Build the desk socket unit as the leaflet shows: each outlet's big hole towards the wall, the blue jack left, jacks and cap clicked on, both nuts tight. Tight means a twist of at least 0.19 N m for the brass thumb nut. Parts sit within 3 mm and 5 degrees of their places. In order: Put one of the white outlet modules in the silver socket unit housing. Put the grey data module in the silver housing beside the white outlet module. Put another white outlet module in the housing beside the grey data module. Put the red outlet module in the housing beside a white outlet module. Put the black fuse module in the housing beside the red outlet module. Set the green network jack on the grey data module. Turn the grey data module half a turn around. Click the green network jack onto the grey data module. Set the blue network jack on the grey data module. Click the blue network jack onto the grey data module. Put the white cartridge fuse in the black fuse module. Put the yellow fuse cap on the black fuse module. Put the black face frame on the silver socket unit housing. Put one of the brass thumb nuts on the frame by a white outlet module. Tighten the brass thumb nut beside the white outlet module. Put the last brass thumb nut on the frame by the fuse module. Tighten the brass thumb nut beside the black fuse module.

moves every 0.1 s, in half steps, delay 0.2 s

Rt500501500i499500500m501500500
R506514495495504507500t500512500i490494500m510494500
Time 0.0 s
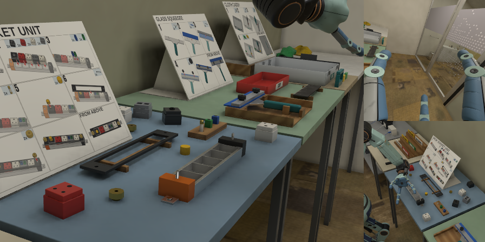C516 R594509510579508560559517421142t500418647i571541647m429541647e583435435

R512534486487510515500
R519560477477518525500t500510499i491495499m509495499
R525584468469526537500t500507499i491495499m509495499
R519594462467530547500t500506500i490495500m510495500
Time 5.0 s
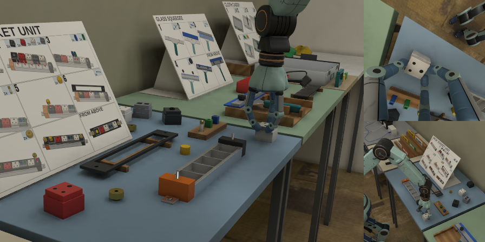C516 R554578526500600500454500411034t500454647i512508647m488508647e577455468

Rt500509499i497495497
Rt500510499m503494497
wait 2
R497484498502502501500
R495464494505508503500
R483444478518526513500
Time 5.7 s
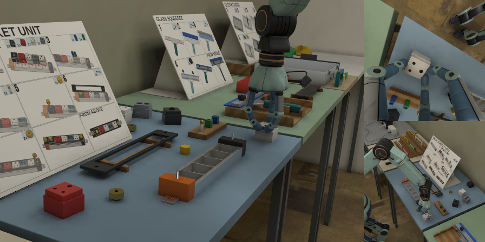C516 R554578526500600500454500411032t500454647i511507646m489507646e577455468

R469432461528544522500
R458432446529560528500
R451442441521572532500
R446462437506578533500
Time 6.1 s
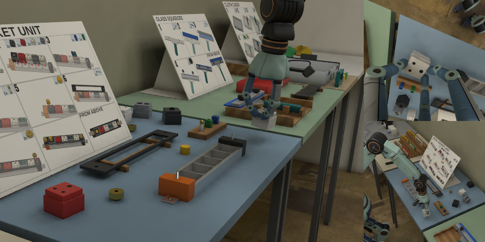C516 R550567522492599513438505422032t500454647i511507646m489507646e581445456

R440482436490580532500
R439496437478580524500
R442506440469578512500
R443516445462576498500
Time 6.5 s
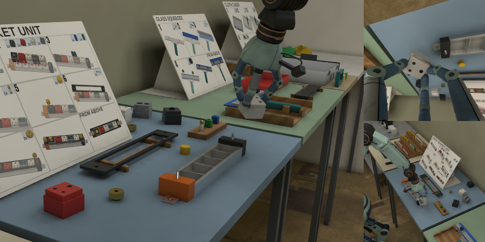C516 R536558507481594527404488476032t500454647i511507646m489507646e583437439

R449524454459568488500
R461530465464552485500
R476530478476534485500
R488518489487516494500
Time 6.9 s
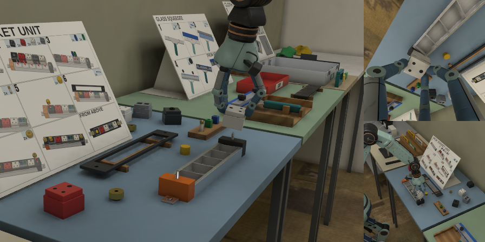C516 R525562494494600508406492532032t500454647i511507646m489507646e573442445

R496506495496504499500
hold
hold
R500514503
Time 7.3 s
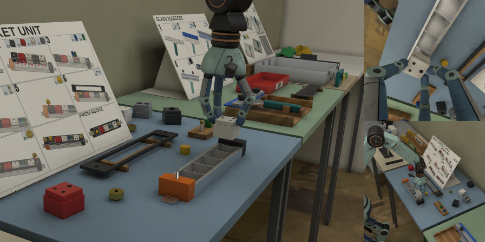C516 R523565492500600500410500543032t500454647i511507646m489507646e570445447

R499526504500502500500
R500526503
R502522501
R500514500
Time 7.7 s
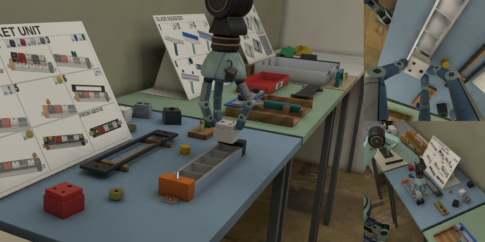C516 R523569492500600500410500544032t500454647i511507646m489507646e569446449

R500504500
hold
hold
hold
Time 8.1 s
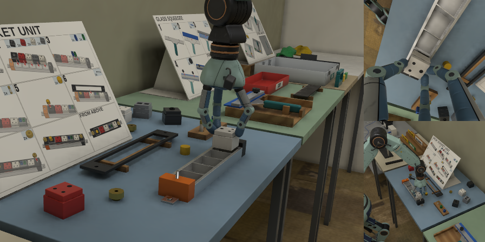C516 R523571492500600500410500544032t500454647i511507646m489507646e568447450

R501502498
R501504498
R500504500
R500504500
R500504500
R500504500
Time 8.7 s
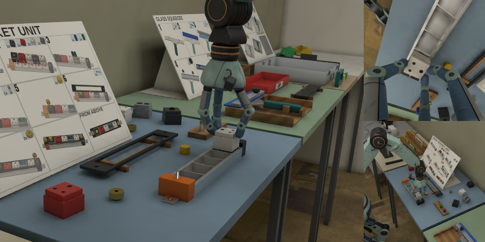C516 R523572492500600500410500544032t500454647i511507646m489507646e568447450

R500504500
R500506500
R500508500
R500508500
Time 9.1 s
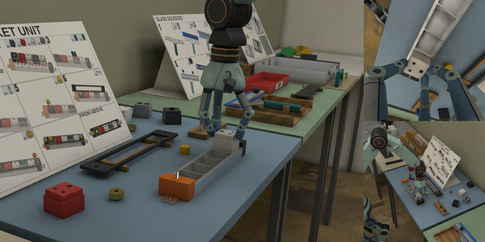C516 R523573492500600500410500544032t500454647i511507646m489507646e567448450

R500510500
R500510500
R500510500
R500508500
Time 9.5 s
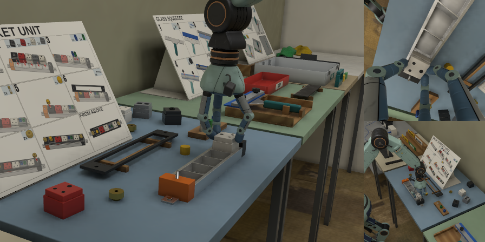C516 R523575492500600500410500544032t500454647i511507646m489507646e566449451

R500508500
R500506500
R500504500
R500500500t500502500i502499501m498499501
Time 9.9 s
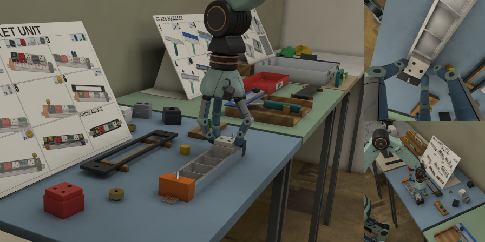C516 R523577492500600500410500544032t500454647i511507646m490507646e566450452

Rm496499501
Rt500504499i503498501m495498501
Rt500505499i503497501m495497501
Rt500507499i502496500m497496500
Rt500508499m500496499
Rt500492500i511503500m491501500
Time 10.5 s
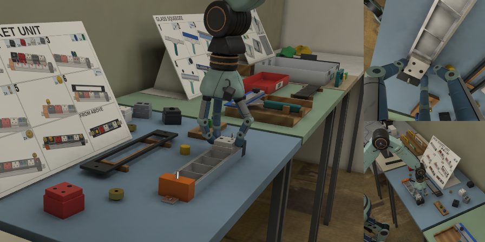C516 R523577492500600500410500544035t500454647i513507648m486507648e566450452

Rt500483499i509502499m490502499
Rt500476498i509503499m491503499
Rt500492500i503504500m495504500
Rt500505501i499502501m499505502
Rt500510501i497501501m503505503
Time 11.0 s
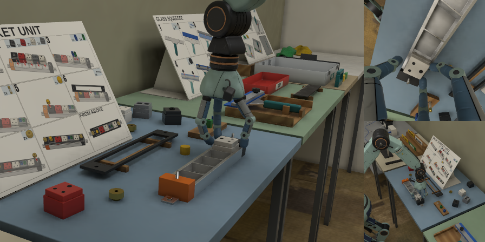C516 R523577492500600500410500544056t500437646i521509647m478509646e566450452

Rm508503502
Rt500503500m506501501
Rm501498499
Ri500500499m497497498
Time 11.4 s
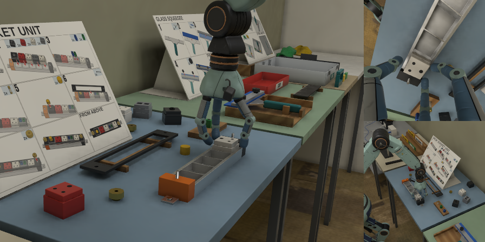C516 R523577492500600500410500544052t500443647i520511648m482514649e566450452

hold
hold
hold
R500478500
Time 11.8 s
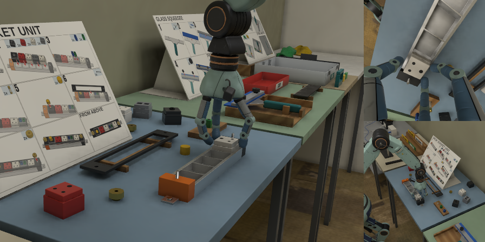C516 R523577492500600500410500544051t500444647i519511647m481511647e566450452

R500452500503500502500
R501426498512500511500
R502414497522500521500
R503434495531500529500
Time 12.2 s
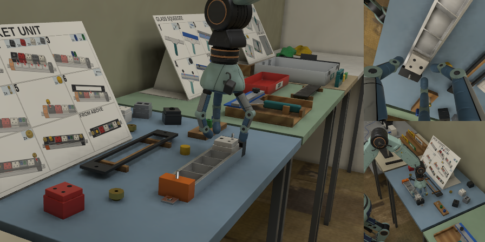C516 R523570492498600502410497544051t500444647i520511647m481511647e571444447

R503466495531500529500
R501488498519500518500
hold
hold
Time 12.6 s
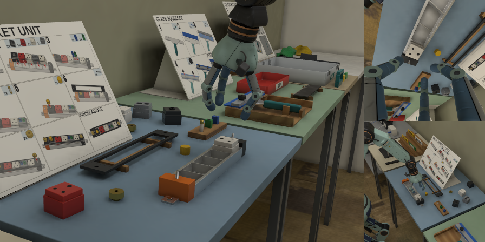C516 R523558492480596521413473541051t500444647i520511647m481511647e581437437

R500500500
B500500501
B505497508
B513492521
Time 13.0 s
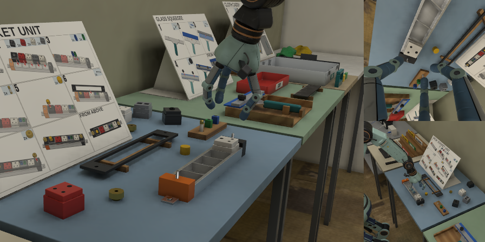C516 R523558492477594524414469540051t500444647i520511647m481511647e582436436

B522487537
B530482550
B536479560
R499500502 B540477567
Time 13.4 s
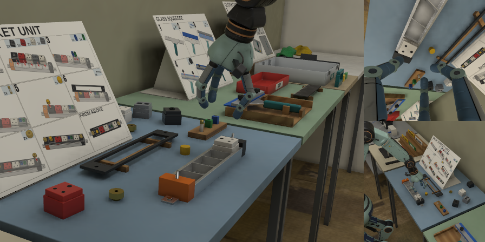C516 R518557493476594523411469535051t500444647i520511647m481511647e580436440

B542477569
B542477570
B540478566
B535480558
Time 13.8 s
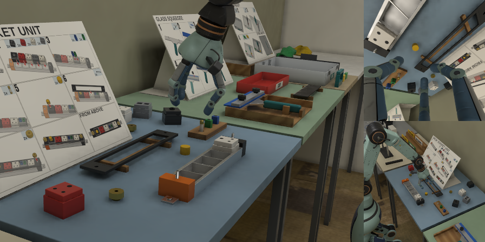C516 R501557495472594517406469517051t500444647i520511647m481511647e572436455

B528483548
B520488534
B511493520
hold
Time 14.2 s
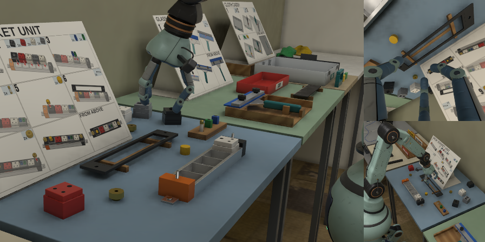C516 R485558494470595512405469499051t500444647i520511647m481511647e563436468

hold
hold
hold
hold
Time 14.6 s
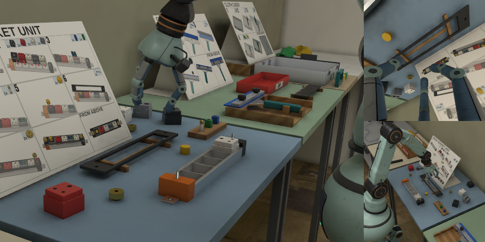C516 R483557493469594511405469496051t500444647i520511647m481511647e561436470

hold
hold
R498498528496516502500
R496496561492536504500
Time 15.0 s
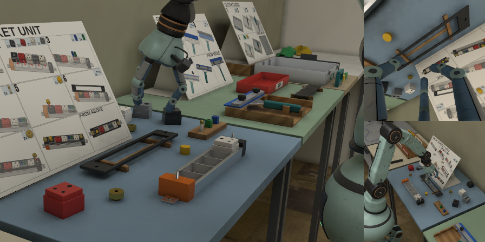C516 R483557493469594511405469496051t500444647i520511647m481511647e561436469

R494496591490554507500
R494494613487566511500
R492494622486572512500
R493496627485576514500
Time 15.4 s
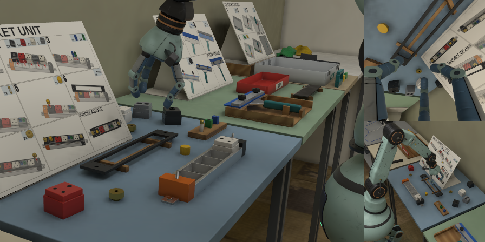C516 R481557508469594514410466527051t500444647i520511647m481511647e559437473

R493500627485576514500
R492502626485574511500
R492510626479574505500
R490518628474574499500
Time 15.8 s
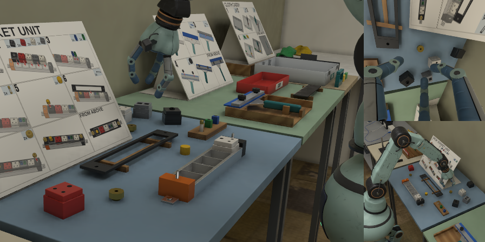C516 R480556536470593520443466575051t500444647i520511647m481511647e554442482

R489530620470568486500
R489538605468562475500
R492542585473552476500
R493540561482536480500
